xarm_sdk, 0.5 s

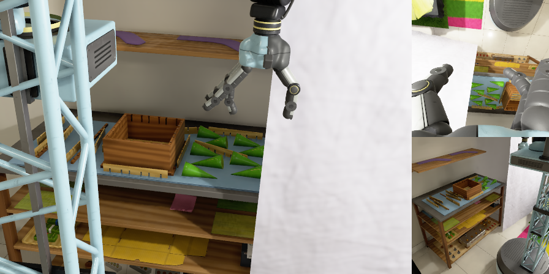R 370 -396 425, 0 0 -100, 0 100 0, 107, tips 0 -70 176, 30 119 162, 0 60 178, -30 119 162. Base. Camera -562 -349 781, 90 7 -43, 10 -99 4
arm.set_servo_cartesian([369.6, -395.9, 424.8, -180.0, 0.0, 180.0])
arm.set_gripper_position(595)
arm.move_thumb(0.0, -69.9, 176.3)
arm.move_index(30.3, 119.2, 161.8)
arm.move_middle(0.0, 60.0, 178.0)
arm.move_ring(-30.3, 119.2, 161.8)
base.move(0.0, 0.0, 0.0)

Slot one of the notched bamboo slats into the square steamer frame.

arm.set_servo_cartesian([369.7, -396.1, 410.9, -180.0, 0.0, 180.0])
arm.set_gripper_position(395)
arm.move_thumb(0.0, -54.4, 176.1)
arm.move_index(30.3, 124.4, 156.6)
arm.move_middle(0.0, 37.2, 178.0)
arm.move_ring(-30.3, 124.4, 156.6)
